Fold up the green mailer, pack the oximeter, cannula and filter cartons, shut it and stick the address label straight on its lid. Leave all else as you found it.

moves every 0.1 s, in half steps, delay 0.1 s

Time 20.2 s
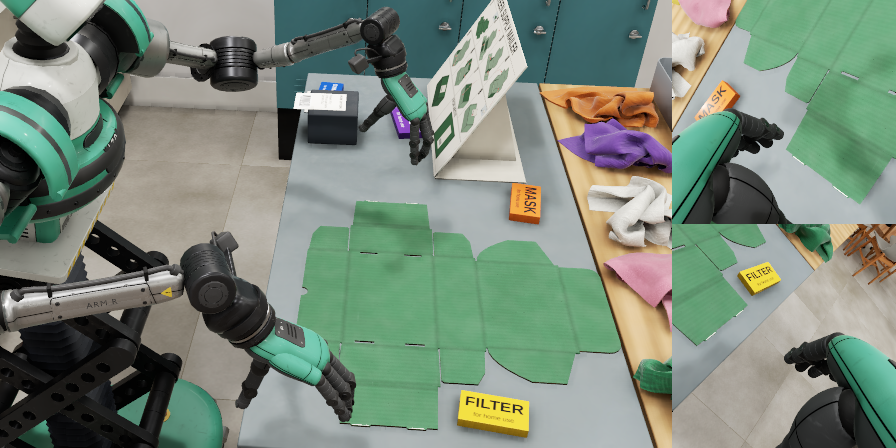C536 R496687412492599493599509513096t515488623i521606624m504606625r487607622l472604602e392634389 L532693576475596514416471545096t515512623i521394624m504394625r487393622l472396602e455672612

R562514539494496504500
R559512543496498504500
R555512549496498506500
R553512553496500506500e584568537
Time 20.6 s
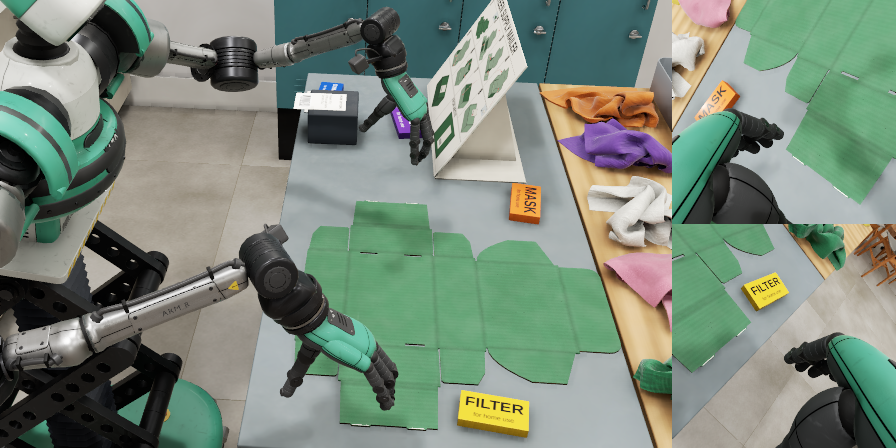C536 R508690420488599490598514516096t515488623i521606624m504606625r487607622l472604602e410651391 L532693576474596514416471545096t515512623i521394624m504394625r487393622l472396602e455672612

R549508557496502506500e583566547
R541508560498502508500e577558552
R536504562498502508500e573546556
R530504562499502510500e565542558
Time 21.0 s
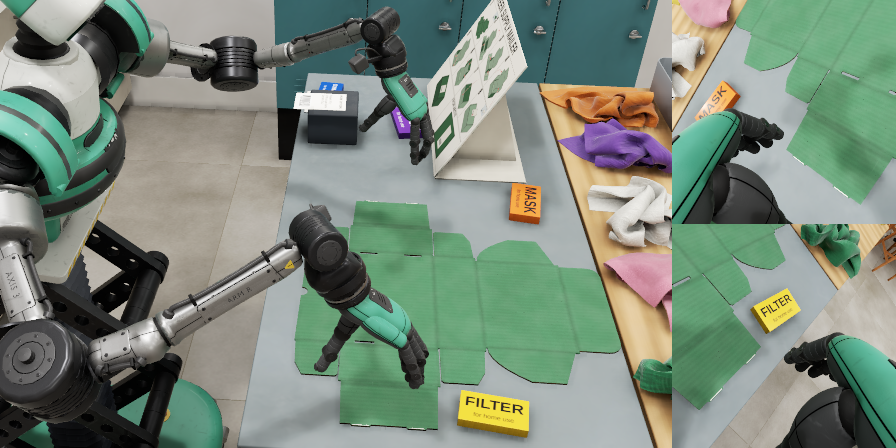C536 R518692432481598489597520515096t515488623i521606624m504606625r487607622l472604602e427664400 L532693576474596514416471545096t515512623i521394624m504394625r487393622l472396602e455672612

R524500561499502510500e557532557
R517502559499502510500e549528555
R513500553498502508500e543524552
R509498548500500508500e535518546
